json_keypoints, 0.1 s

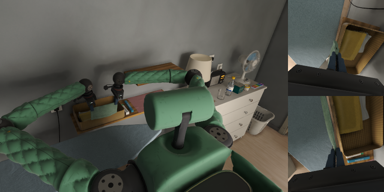R 811 -72 202, 13 12 -98, 99 0 13, 5. L 812 104 202, 13 -13 -98, 99 0 13, 5. Base. Camera -256 344 975, 72 -45 -53, -50 -86 4
{"right": {"points": [795.3, -85.8, 320.0, 798.4, -71.7, 200.2, 823.1, -71.8, 203.4]}, "left": {"points": [796.2, 120.0, 320.4, 823.8, 104.1, 204.1, 799.5, 104.1, 200.9]}, "base": [0.0, 0.0, 0.000]}

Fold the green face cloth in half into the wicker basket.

{"right": {"points": [819.4, -69.4, 321.4, 827.9, -55.7, 201.9, 851.9, -55.7, 206.1]}, "left": {"points": [820.3, 136.3, 321.8, 852.4, 121.1, 206.6, 829.0, 121.2, 202.5]}}
